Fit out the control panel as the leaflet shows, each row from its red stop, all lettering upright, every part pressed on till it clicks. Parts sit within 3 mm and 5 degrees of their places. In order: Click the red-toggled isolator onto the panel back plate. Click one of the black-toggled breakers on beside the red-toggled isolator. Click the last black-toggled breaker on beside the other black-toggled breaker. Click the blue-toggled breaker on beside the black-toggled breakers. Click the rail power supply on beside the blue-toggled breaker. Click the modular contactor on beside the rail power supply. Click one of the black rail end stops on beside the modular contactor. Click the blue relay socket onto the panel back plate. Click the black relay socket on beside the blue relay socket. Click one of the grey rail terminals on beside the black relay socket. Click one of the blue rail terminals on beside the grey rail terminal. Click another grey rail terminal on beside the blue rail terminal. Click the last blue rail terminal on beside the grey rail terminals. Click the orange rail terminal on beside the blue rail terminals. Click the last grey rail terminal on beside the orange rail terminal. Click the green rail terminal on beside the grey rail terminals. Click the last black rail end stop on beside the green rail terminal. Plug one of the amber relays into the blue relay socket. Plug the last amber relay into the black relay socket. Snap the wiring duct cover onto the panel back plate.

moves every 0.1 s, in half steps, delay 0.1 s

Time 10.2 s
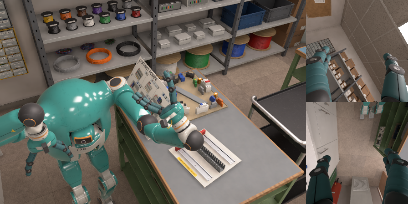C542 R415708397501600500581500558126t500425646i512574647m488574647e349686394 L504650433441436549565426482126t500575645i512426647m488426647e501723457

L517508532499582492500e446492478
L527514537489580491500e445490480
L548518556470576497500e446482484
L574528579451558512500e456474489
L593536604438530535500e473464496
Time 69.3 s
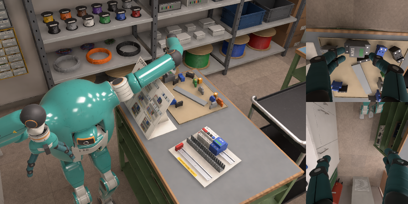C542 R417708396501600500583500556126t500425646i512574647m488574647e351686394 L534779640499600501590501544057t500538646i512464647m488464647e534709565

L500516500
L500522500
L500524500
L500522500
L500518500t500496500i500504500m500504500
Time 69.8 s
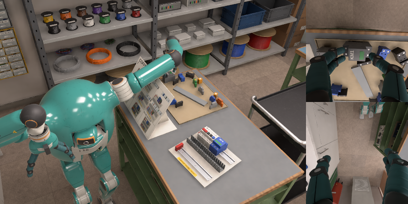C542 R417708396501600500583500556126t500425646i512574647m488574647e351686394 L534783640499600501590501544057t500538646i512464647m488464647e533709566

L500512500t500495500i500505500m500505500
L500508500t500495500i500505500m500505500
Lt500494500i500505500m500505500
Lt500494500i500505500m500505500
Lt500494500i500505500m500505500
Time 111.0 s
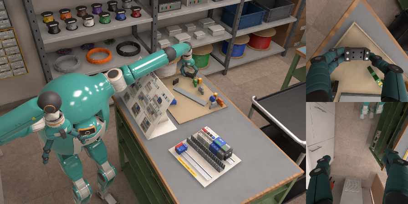C542 R425708411501600500574500567126t500425646i512574647m488574647e360687401 L572796651521597507590484459054t500535645i512465647m488464647e527715584

L503454482500496500500
L506434460500492500500
L515434424500488500500
L519450393500482500500
L520470375500478500500
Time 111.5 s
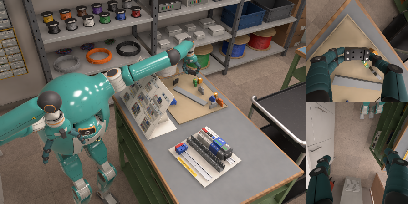C542 R425708411501600500574500567126t500425646i512574647m488574647e360687401 L574783642521597508592483464054t500535645i512465647m488464647e531710570

L517484372501478502500
L512490372499478503500
L509492373498478501500
L506492372500478500500
L502492371501478502500
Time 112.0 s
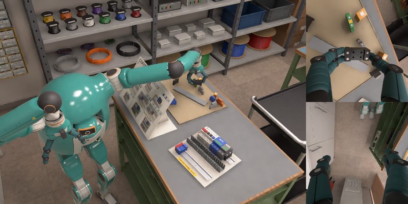C542 R425708411501600500574500567126t500425646i512574647m488574647e360687401 L579778604520597513597482486053t500535645i512465647m488464647e533705535

L500490372499478503500
L496490373498478501500
L492492374498478501500
L490492375498478501500
L488492373500478500500
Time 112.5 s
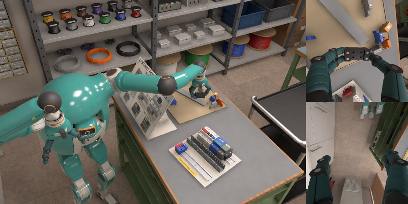C542 R425708411501600500574500567126t500425646i512574647m488574647e360687401 L578775572517597517598482504053t500535645i512465647m488464647e522706505

L482490375500478500500
L478490377499478503500
L476490377499478503500
L474492376500478500500
L469492375500478500500
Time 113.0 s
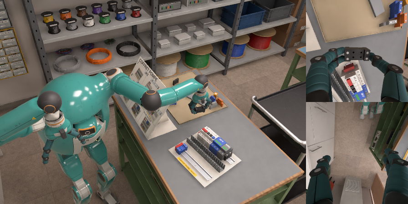C542 R425708411501600500574500567126t500425646i512574647m488574647e360687401 L574773538513597520595482525053t500535645i512465647m488464647e504711484

L466490377498478501500
L464490377498478501500e439508468
L460492378498478501500e441508473
L456494380498478501500e444512476
L455506382500478500500e453518480
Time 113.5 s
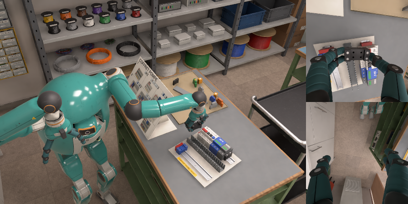C542 R425708411501600500574500567126t500425646i512574647m488574647e360686401 L563770501509597522587481546053t500535645i512465647m488464647e486716472

L454526387500478500500
L462550411498482501500
L472570440498488501500
L486572469
L493558485498498501500
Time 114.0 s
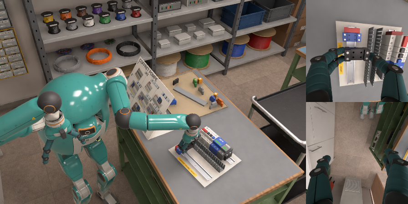C542 R425708411501600500574500567126t500425646i512574647m488574647e360686401 L554782477506597524579481558053t500535645i512465647m488464647e476724468

L499536496
L500518500
L500510500
L500508500
hold
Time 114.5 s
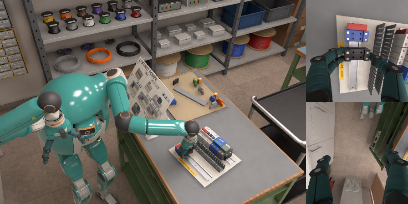C542 R425708411501600500574500567126t500425646i512574647m488574647e360686401 L553790476506597523579481559053t500535645i512465647m488464647e475729467

L500502500
hold
hold
L497502505
L493506511499500503500
L492510513
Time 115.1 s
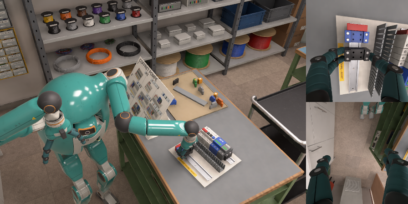C542 R425708411501600500574500567126t500425646i512574647m488574647e360686401 L553791476506597523579482559053t500535645i512465647m488464647e475730467

L493512511499500503500
L494514508
L497514503
L500514500
L500514500
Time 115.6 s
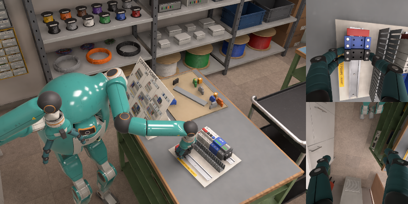C542 R425708411501600500574500567126t500425646i512574647m488574647e360686401 L551794479504597522579483559053t500535645i512465647m488464647e474731467

L500516500
L500520500
L500520500
L500522500
hold
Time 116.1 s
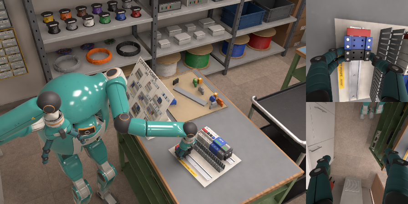C542 R424708411501600500574500567126t500425646i512574647m488574647e360686401 L551796478505597522579483559053t500535645i512465646m488465646e474732467

L500518500
L500510500
L503500501e502492499
L502496499e502490499
L502492499
hold
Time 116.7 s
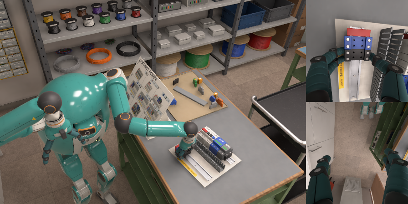C542 R425708411501600500574500567126t500425646i512574647m488574647e360687401 L551795479504597522579484559053t500535645i512465646m488465646e474731467

hold
L500494500
hold
Lt500483496i500514497m500514497
L500496500t500494499i500505499m500505499
L500498500t500501500i500499500m500499500
Lt500502500i500498500m500498500
L499496498t500503500i500497500m500497500
L500488500t500504500i500496500m500496500
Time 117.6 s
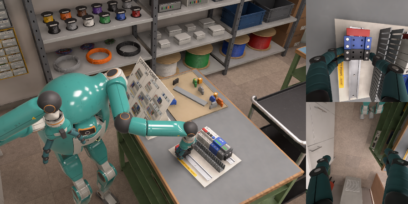C542 R425708411501600500574500567126t500425646i512574647m488574647e360687401 L551795479504597522579483559057t500537645i512463647m488462647e474731467

L501476504t500508500i500494500m500495500
L508448516t500506500i500496500
L521426537498498501500t500495500i500505500m500505500
L541430581t500490500i500511500m500511500
L558450620496498501500t500496500i500503500m500503500e572456527
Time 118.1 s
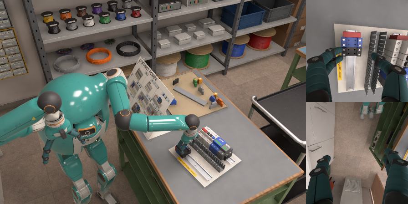C542 R425708411501600500574500567126t500425646i512574647m488574647e360687401 L554784482504598522579483560068t500543645i512458647m488458647e476725468

L563476641494500502500t500490498i500508499m500508499
L555496646494500502500t500499500i500501500m500501500
L544504646496498501500t500491499i500508499m500508499
L532504643496498499500t500500501i500502500m500502500
L521504640496500499500t500493499i500505499m500505499
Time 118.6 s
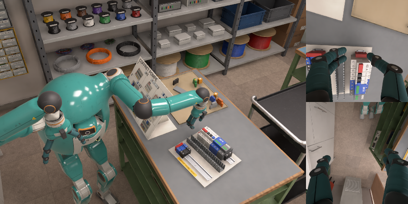C542 R425708411501600500574500567126t500425646i512574647m488574647e360687401 L568777519502599517578488561048t500532645i512467646m488467646e498717478

L510504638496500499500t500502501i500499501m500500501e568480560
L498506633496498499500e563478563
L486506629496498501500
L473506629496498501500m500499500
L462504626496498501500
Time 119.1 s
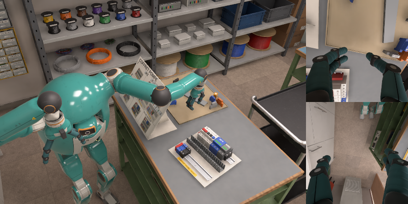C542 R425708411501600500574500567126t500425646i512574647m488574647e360687401 L569779556501599512578492563046t500531646i512469647m488469647e517713495

L450504622496500499500
L440504619496500499500
L427504617496498501500
L416504614496498501500
L404506612496498501500
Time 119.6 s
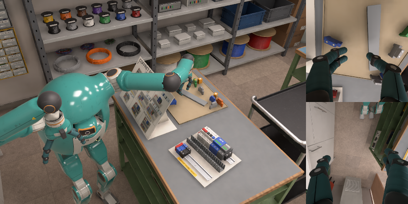C542 R425708411501600500574500567126t500425646i512574647m488574647e360687401 L555780587501600507577495564046t500532646i512469647m488469647e528708516

L394506607496500501500
L391506597494500502500
L393506586
L411508567498498501500
L432508548498500501500
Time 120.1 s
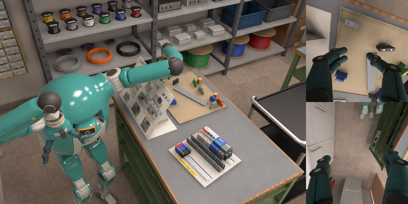C542 R425708411501600500574500567126t500425646i512574647m488574647e360687401 L524781617499600502576499565046t500532646i512469647m488469647e533704544

L459508528
L481508513501500502500
L495508504
L500508500
L500506500
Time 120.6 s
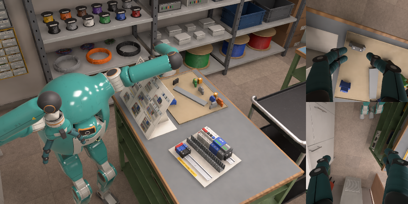C542 R425708411501600500574500567126t500425646i512574647m488574647e360687401 L514784624499600501576500565046t500532646i512469647m488469647e533705554

hold
hold
hold
L500506500
L500512500
L500518500
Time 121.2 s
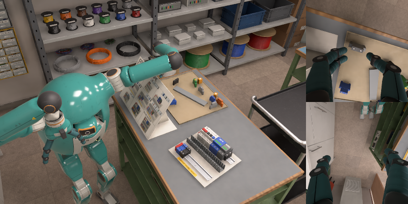C542 R425708411501600500574500567126t500425646i512574647m488574647e360687401 L514785624499600501576500565046t500532646i512469647m488469647e533705554

L500522500
L500520500
L500516500t500495500i500505500m500504500
L500512500t500487500i500513500m500512500
Lm500512500
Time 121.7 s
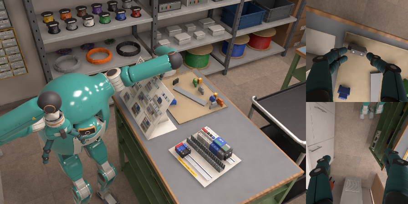C542 R425708411501600500574500567126t500425646i512574647m488574647e360687401 L514790624499600501576500565046t500532646i512469647m488469647e533705556

L500502500t500497499i500503499m500502499
Lt500495498i500504498m500503499
Lt500491496i500508497m500504498
Lt500489496i500509497m500507498
Lt500490497i500511497m500506498
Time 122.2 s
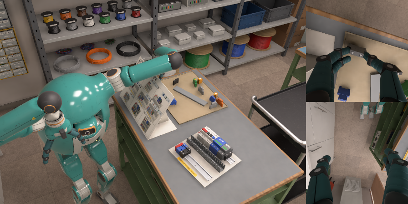C542 R425708411501600500574500567126t500425646i512574647m488574647e360687401 L514791624499600501576500565028t500522645i512476647m488479646e533706556

Lm500504499
Lt500492498i500512497
hold
L502498499i500513497
L502490499
L508478493
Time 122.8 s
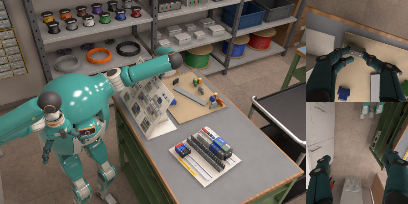C542 R425708411501600500574500567126t500425646i512574647m488574647e360687401 L514791624499600501576500565023t500520645i512476647m488485644e533706556

L535466472
L566458445500498500500
L591462419500496500500
L601472404498494501500
L600480395498494501500
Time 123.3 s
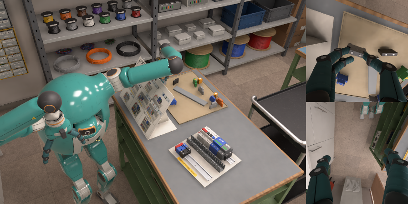C542 R425708411501600500574500567126t500425646i512574647m488574647e360687401 L527782613499600502575500566023t500521645i512476647m488485644e533704540

L593484393498494501500
L584484390500494500500
L576484386500494500500
L569484383
L560484383497496499500
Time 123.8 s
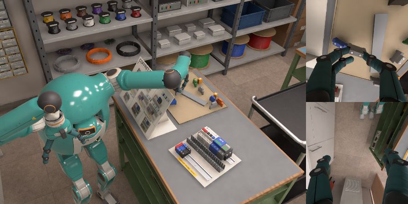C542 R425708411501600500574500567126t500425646i512574647m488574647e360687401 L552777584498600502571500570023t500521645i512476647m488485644e527706514

L550484383497494499500
L543484381498494501500
L535484377498494501500e454498444
L526484374498494501500
L517482372
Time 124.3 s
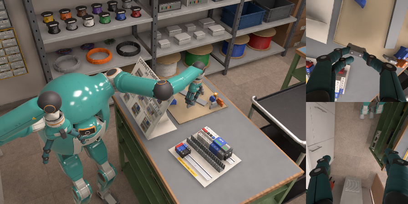C542 R425708411501600500574500567126t500425646i512574647m488574647e360687401 L565774555498600501568501573023t500521645i512476647m488485644e516708496

L508484371500496500500
L500484367500494500500
L493484365498494501500
L484484362498494501500
L475484361498494501500
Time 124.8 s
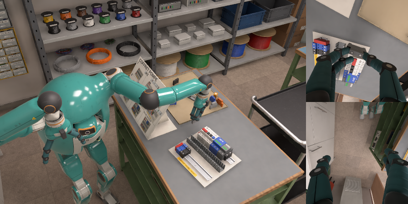C542 R425708411501600500574500567126t500425646i512574647m488574647e360686401 L568769515498600501564501577023t500521645i512476647m488485644e501710482

L466496359498494501500
L462512365
L464542390498496501500e453526473
L471568419e466534480
L483572455e479536486
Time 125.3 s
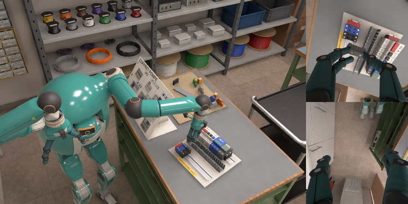C542 R425708411501600500574500567126t500425646i512574647m488574647e360686401 L561769481498600500561501579023t500521645i512476647m488485644e486714473

L494558481
L498536494
L499520498
L500510500
L500508500i500514496m500501500
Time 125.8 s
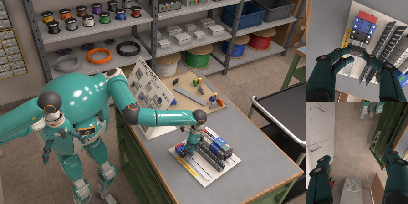C542 R425708411501600500574500567126t500425646i512574647m488574647e360686401 L557784472498600500560502580023t500521645i512476647m488485644e484721470

L500506500
hold
hold
hold
L497502505
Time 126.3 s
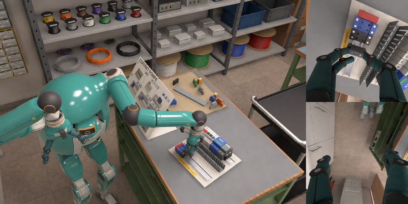C542 R425708411501600500574500567126t500425646i512574647m488574647e360686401 L557786472498600499560502580023t500521645i512476647m488486644e484722470

L493504511500498500500
L491508511
L493512511501500502500
L494514508
L497514503
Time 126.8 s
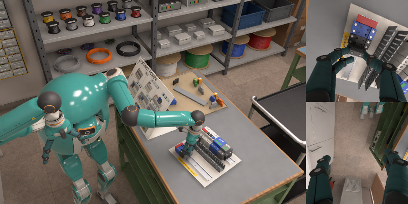C542 R425708411501600500574500567126t500425646i512574647m488574647e360686401 L556788475497600500560502580023t500521645i512476647m488486644e483723470

L500514500
L500514500
L500514500
L500516500
L500518500
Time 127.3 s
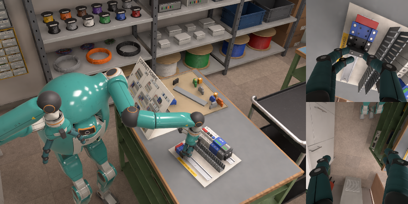C542 R425708411501600500574500567126t500425646i512574647m488574647e360686401 L556790475498600500560502580023t500521645i512476647m488486644e483724470

hold
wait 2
L500510500
L500502500
L500498500
L500494500
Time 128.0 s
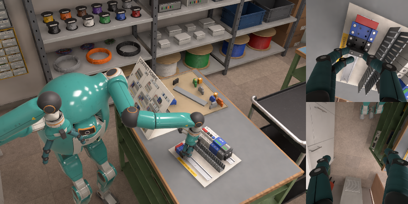C542 R425708411501600500574500567126t500425646i512574647m488574647e360687401 L556790475497600500560502580023t500520645i512476647m488486644e483725470

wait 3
Lt500494498i500511497
L500498500t500498499i500504499
Lt500501500i500499500m500499500
L500496500t500502500i500498500m500498500
L500488500t500503500i500497500m500496500
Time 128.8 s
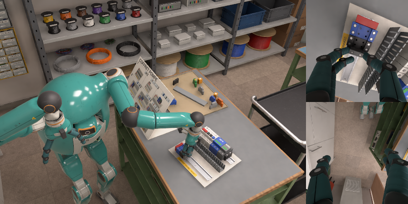C542 R425708411501600500574500567126t500425646i512574647m488574647e360686401 L555790475497600500560502580024t500522645i512475647m488486644e482724470

L501478504t500500499i500501500m500499500
L511456520500502500500t500505500i500496500m500494501
L523436543500504500500t500508500i500495499m500488501
L538444582500508500500i500496499m500487502e544460524
L546464615500512500500e561466532
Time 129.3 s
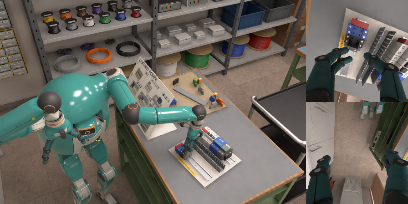C542 R425708411501600500574500567126t500425646i512574647m488574647e360686401 L558780479498600499561502579034t500526645i512471647m488480645e485719471

L545486630500514500500e564480536
L535500632501514497500m500497501e560490535
L522504630501514497500t500501500e554492535
L508504628502514499500e550490536
L495504626502514499500
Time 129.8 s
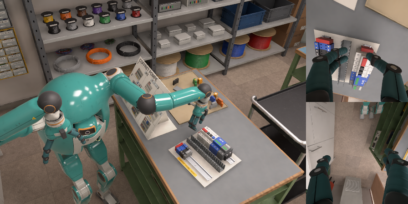C542 R425708411501600500574500567126t500425646i512574647m488574647e360686401 L567776514498600500570502571045t500531645i512469647m488470647e501713481

L482504624502514499500
L469504622501514497500
L455504620501516497500
L442504618502516499500
L433506615502514499500e531478542
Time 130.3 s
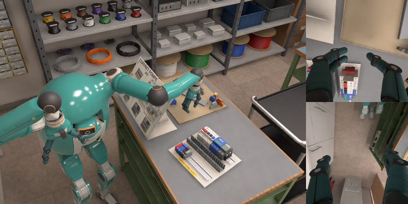C542 R425708411501600500574500567126t500425646i512574647m488574647e360686401 L561777548499600500579500561046t500532645i512469647m488469647e512710491

L427510604502512499500e530478545
L426514590502512499500
L440522566502510499500
L457526544501506502500
L478520522
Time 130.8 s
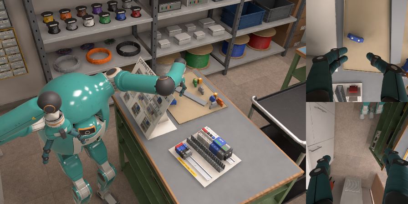C542 R425708411501600500574500567126t500425646i512574647m488574647e360686401 L542780573500600501586500552046t500532645i512469647m488469647e520705503

L492514509
L499510503
L500508500
L500506500
hold
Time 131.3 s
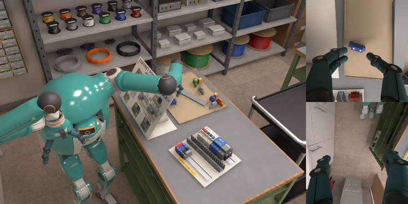C542 R425708411501600500574500567126t500425646i512574647m488574647e360686401 L539784576499600501586500551046t500532645i512469647m488469647e522707505

hold
hold
L500506500499502498500
L499512498
L500518500
L500522500
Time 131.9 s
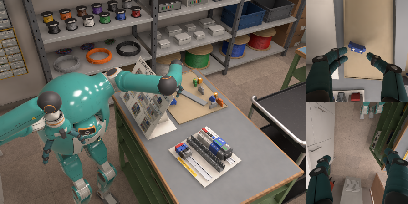C542 R425708411501600500574500567126t500425646i512574647m488574647e360686401 L538786576500600501587500550046t500532645i512469647m488469647e523707505

L500520500
L500516500t500497500i500504500m500504500
L500510500t500489500i500512500m500512500
L500506500i500512500m500512500
Lt500498500i500501500m500501500
